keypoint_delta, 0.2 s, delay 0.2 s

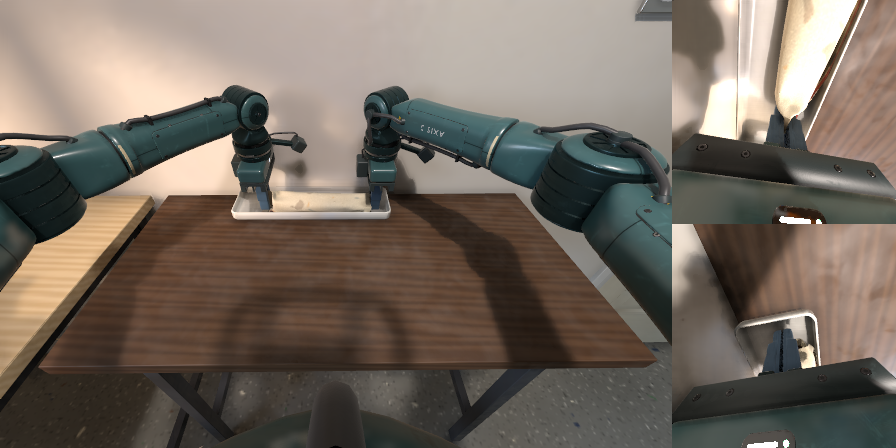R 85 373 501, 0 100 6, 1 6 -100, 2. L -155 370 497, -1 100 8, 0 8 -100, 4. Base. Head 0 41. Camera 391, 0 66 75, 100 0 0

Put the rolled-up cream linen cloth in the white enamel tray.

R500500500500499529501502471 L500500500500502474500498526 B500500500 E500500
